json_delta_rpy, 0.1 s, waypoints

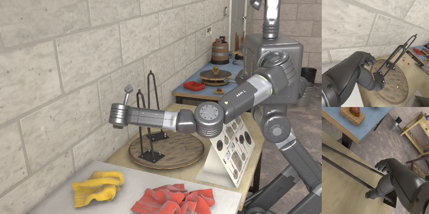R -16 -518 63, 2 15 -99, -38 -91 -14, 87, tips 15 -4 124, 21 98 125, 4 97 125, -13 98 122, -27 95 107. L 559 143 279, -52 -64 -57, -81 58 8, 73, tips 15 -3 124, 20 -91 125, 4 -90 125, -13 -91 121, -28 -93 108. Base. Camera 381 1360 818, 5 -93 -37, -100 -4 -4

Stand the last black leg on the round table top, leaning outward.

{"right": {"position": {"x": 0.5, "y": 5.0, "z": -28.9}, "grip": 0.77, "thumb": {"thumb_x": 0.0, "thumb_y": 8.0, "thumb_z": 0.0}, "index": {"index_x": 0.0, "index_y": -9.0, "index_z": 0.0}, "middle": {"middle_x": 0.0, "middle_y": -8.0, "middle_z": 0.0}, "ring": {"ring_x": 0.0, "ring_y": -8.0, "ring_z": 0.0}, "little": {"little_x": 0.0, "little_y": -9.0, "little_z": 2.0}}, "left": {"position": {"x": -0.1, "y": 0.1, "z": 0.0}, "rotation": {"roll": 0.3, "pitch": 0.0, "yaw": -0.3}, "grip": 0.77, "thumb": {"thumb_x": 0.3, "thumb_y": 0.4, "thumb_z": -0.1}, "index": {"index_x": 0.0, "index_y": -0.1, "index_z": -0.2}, "middle": {"middle_x": 0.0, "middle_y": -0.2, "middle_z": 0.0}, "ring": {"ring_x": -0.1, "ring_y": -0.5, "ring_z": 0.0}, "little": {"little_x": 0.1, "little_y": -0.4, "little_z": 0.1}}, "base": {"forward": -0.1, "left": 0.4, "turn_left": 0.0}}
